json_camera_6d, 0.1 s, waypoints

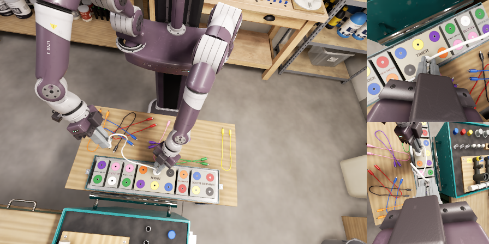R -259 67 606, 33 69 64, -3 68 -73, 11. L -108 194 765, -45 69 56, -73 -65 21, 11. Base. Camera 873, 11 -41 -90
{"right": {"position": [-0.259, 0.067, 0.606], "rotation": [0.942, -0.227, -0.247, -0.027, 0.683, -0.730], "gripper": 0.011}, "left": {"position": [-0.108, 0.194, 0.765], "rotation": [-0.510, 0.320, -0.799, -0.734, -0.645, 0.211], "gripper": 0.011}, "base": [0.000, 0.000, 0.000]}

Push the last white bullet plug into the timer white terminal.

{"right": {"position": [-0.259, 0.067, 0.606], "rotation": [0.942, -0.227, -0.247, -0.027, 0.683, -0.730], "gripper": 0.000}, "left": {"position": [-0.109, 0.199, 0.780], "rotation": [-0.469, 0.261, -0.844, -0.734, -0.646, 0.208], "gripper": 0.000}, "base": [0.000, 0.000, -0.001]}
